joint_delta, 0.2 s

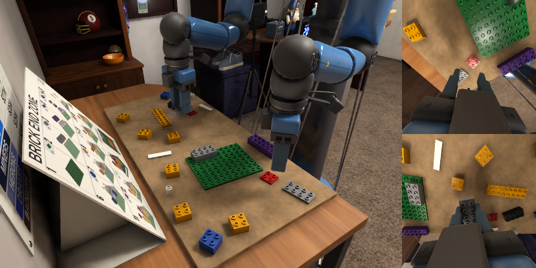R joints -24 14 93 0 -107 13, 483 -36 96, 1 -1 -100, 20 -98 1, 30. L joints 13 -2 111 0 -109 -60, 407 292 84, 0 0 -100, -72 -69 0, 43. Torso joints 740. Base. Camera 776 605 446, -41 -74 -54, -86 51 -4

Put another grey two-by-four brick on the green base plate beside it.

R440516478506502612470 L510498492495505482500 B500500500
